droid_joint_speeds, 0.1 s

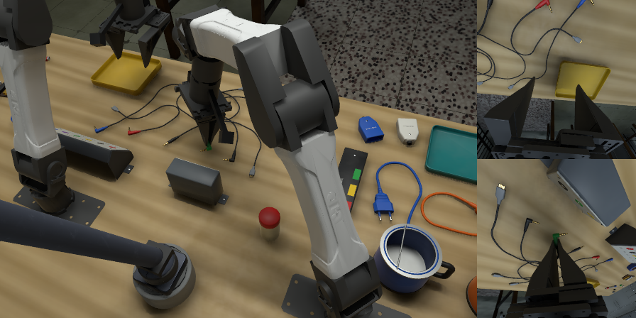R joints 53 34 75 63 78 3, 277 48 57, -8 24 -97, -77 61 21, 6. L joints 2 24 76 80 92 -1, 397 295 120, 1 4 -100, 5 100 4, 75. Camera -162 -263 659, 54 30 -78, 40 -91 -8

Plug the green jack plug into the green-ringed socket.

[0.11, -0.20, 0.22, -0.16, 0.05, -0.49, 1.00, 0.00, 0.00, 0.00, 0.00, 0.00, 0.00, 0.00]
